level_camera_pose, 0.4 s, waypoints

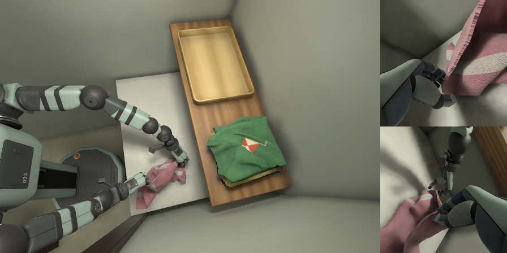R -114 838 32, 31 95 2, 74 -25 62, 0, tips 11 30 105, 15 42 105, 2 40 106, -11 38 102. L 36 922 133, 6 100 -6, -72 9 68, 31, tips 13 -17 104, 17 -62 106, 3 -61 106, -10 -62 102. Base. Camera 965, 9 94 32, 99 -10 0
R471710258531595502574475562000t500500500i500500500m500500500r500500500 L509730283506600494428509568031t500500500i500500500m500500500r500500500 B500500500

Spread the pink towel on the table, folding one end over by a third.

Rt504523490i501487495m502492495 L509730283506600494428509568017t500494500i500510500m500510500r500508500
